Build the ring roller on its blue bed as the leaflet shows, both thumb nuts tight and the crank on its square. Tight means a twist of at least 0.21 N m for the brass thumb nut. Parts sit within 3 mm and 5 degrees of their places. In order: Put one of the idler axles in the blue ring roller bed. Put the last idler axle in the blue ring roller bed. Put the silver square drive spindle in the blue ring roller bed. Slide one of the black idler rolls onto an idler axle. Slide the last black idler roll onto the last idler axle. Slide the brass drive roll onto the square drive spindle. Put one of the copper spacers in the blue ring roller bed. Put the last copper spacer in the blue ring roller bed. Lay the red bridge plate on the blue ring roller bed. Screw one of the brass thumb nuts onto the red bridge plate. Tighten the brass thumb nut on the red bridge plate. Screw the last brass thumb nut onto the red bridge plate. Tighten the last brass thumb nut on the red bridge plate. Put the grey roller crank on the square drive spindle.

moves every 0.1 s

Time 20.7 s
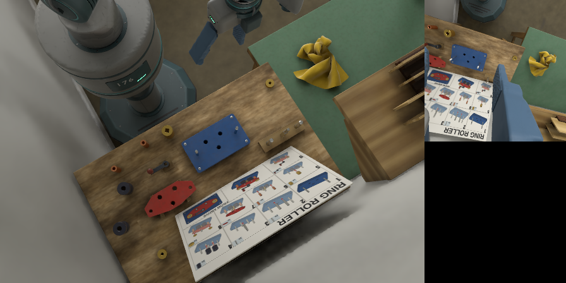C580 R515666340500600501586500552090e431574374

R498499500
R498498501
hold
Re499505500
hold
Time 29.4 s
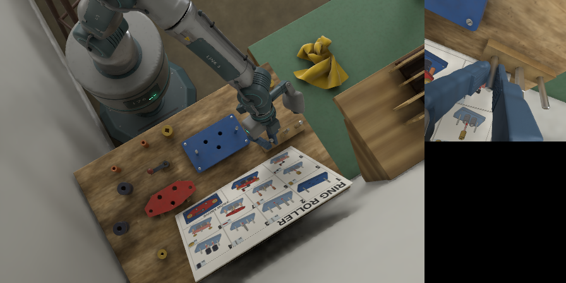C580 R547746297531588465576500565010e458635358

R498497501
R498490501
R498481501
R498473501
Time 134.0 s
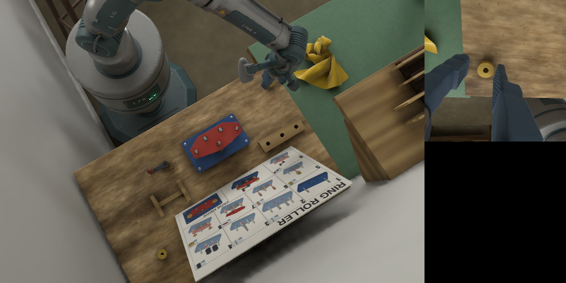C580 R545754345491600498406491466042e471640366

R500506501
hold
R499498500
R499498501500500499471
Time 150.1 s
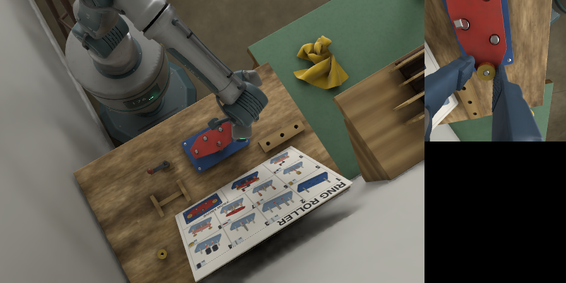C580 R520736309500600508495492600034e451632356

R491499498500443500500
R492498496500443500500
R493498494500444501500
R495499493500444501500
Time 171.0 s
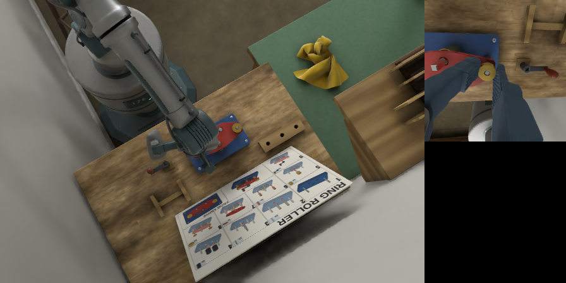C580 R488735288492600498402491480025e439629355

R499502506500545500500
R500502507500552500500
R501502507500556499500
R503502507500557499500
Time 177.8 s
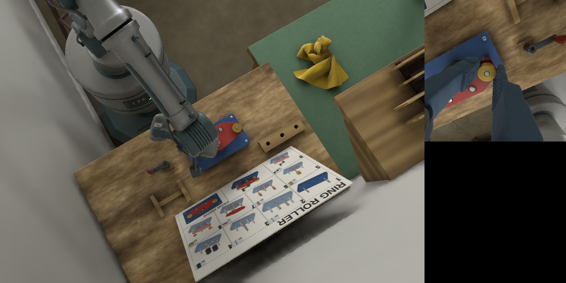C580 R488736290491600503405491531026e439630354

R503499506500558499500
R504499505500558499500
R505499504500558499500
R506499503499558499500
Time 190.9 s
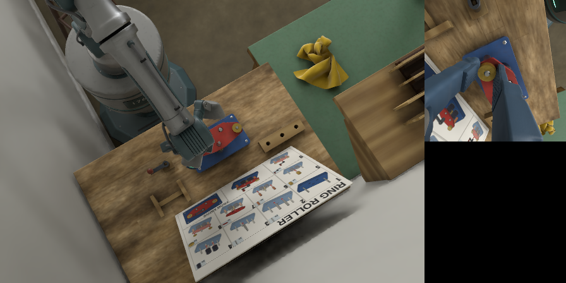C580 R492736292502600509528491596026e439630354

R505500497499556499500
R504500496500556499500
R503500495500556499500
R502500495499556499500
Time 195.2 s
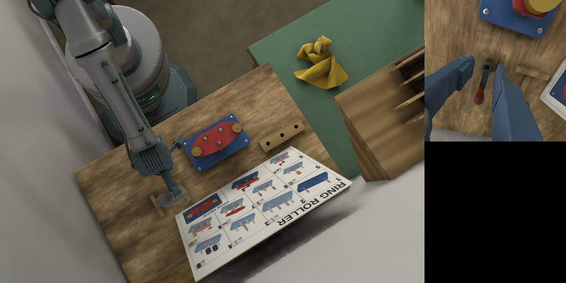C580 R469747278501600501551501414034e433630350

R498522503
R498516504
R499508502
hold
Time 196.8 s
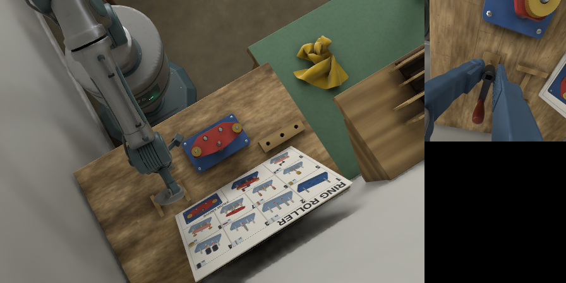C580 R469741279501600500551500414018e432629353

R511454505
R525461510500499501500
R539473514
R548484516500500501500
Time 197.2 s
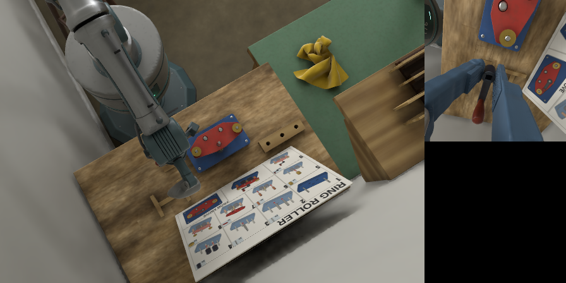C580 R482726283499600500551500414018e432628358

R551489517500500501500
R551491518
R548493517500499500500
R540496515
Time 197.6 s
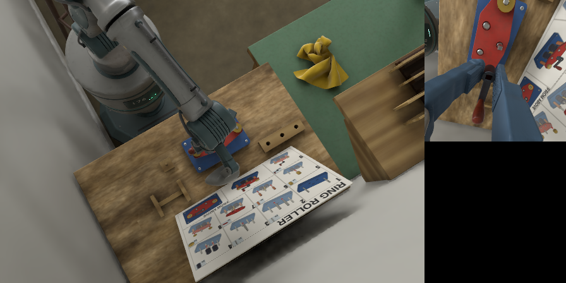C580 R503723290497600499552501415018e440629356

R531500511
R517507506500500499500
R505512502
R499508501
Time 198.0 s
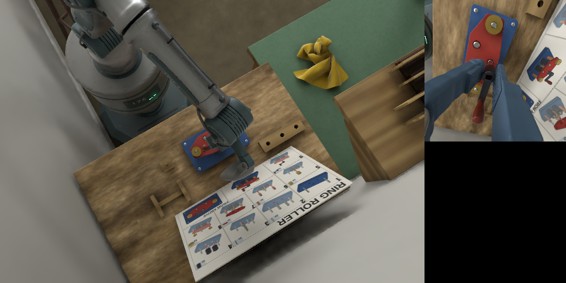C580 R509727292498600499552501415018e445631355

R498502501
hold
hold
hold
R499500500500501500500
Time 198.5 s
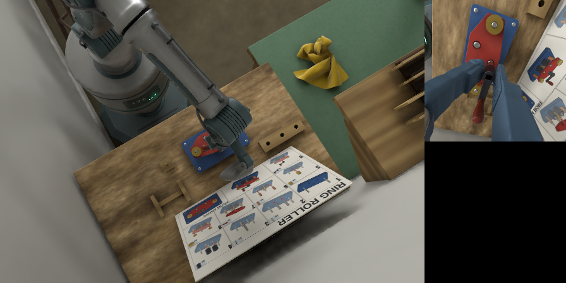C580 R509727292498600499552500415018e445631355

R499501500
R499502500500501500500
R498503500
R498504501
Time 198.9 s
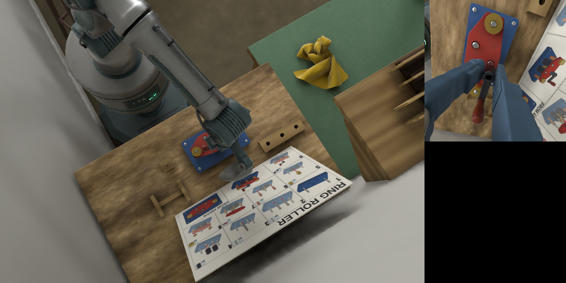C580 R509729292498600499551501414018e445631354

R499505501
R500505501
R499505500
R499504500
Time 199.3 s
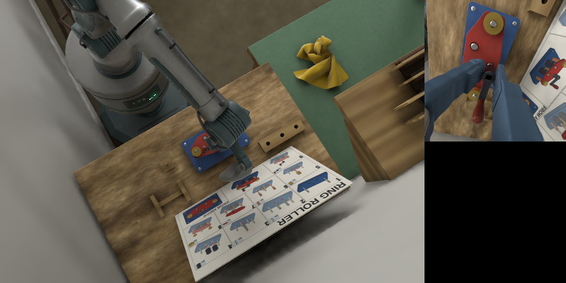C580 R509731292498600499551501414018e446631354

R499504501
R499504501
R499504501
R499504500
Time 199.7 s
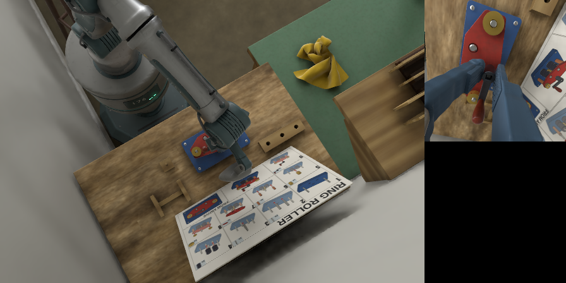C580 R509734292498600499551501414018e446632353

R499504500499500500510
R499503500
R499500501500500500500
hold
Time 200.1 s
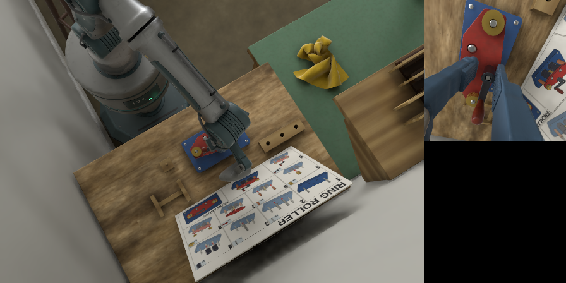C580 R509735292498600499551500414029e447632353

hold
hold
R500491500
R500482499
R497474501498500498500
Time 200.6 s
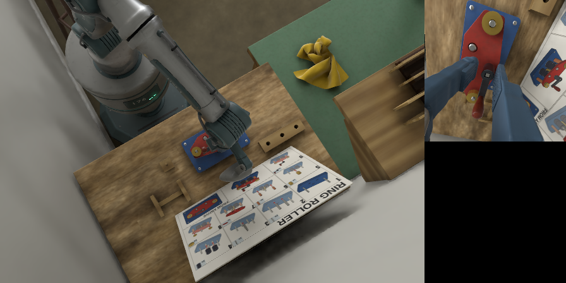C580 R509732292498600499551500414029e446632353

R493470506495500495500
R487464513491500490500
R482460518487499486531
R479460520485500485500
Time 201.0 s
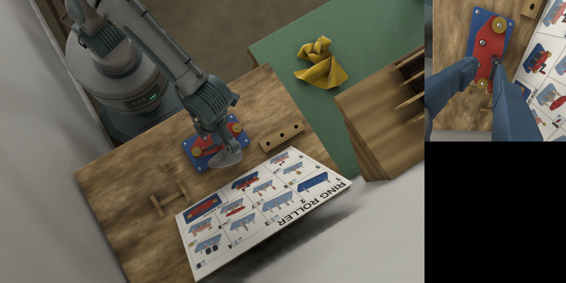C580 R505717296511598486550483415029e431626368

R481464518486500486500
R486472513490500489500
R490481509493500492500
R495490505
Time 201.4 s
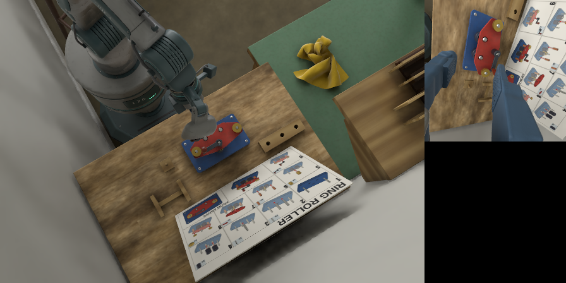C580 R498705302528591470545460420060e413625385

R498496503499500499500
hold
hold
hold
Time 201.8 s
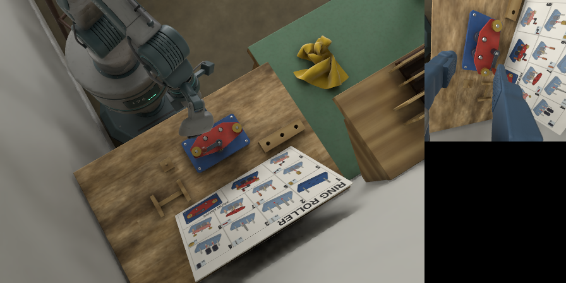C580 R498705303528591470545459420060e412625386

hold
hold
hold
hold
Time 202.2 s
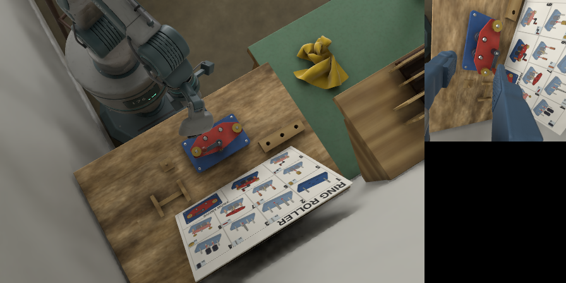C580 R498705303528591470545459420060e412625386

hold
hold
hold
hold
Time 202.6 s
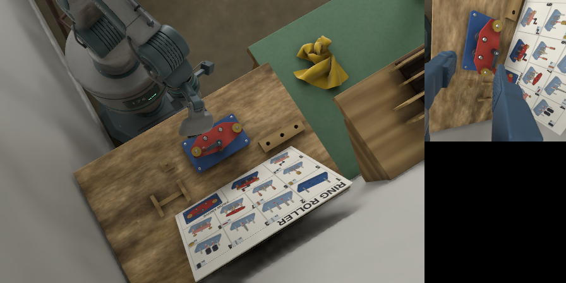C580 R498705303528591470545459420060e412625386

done
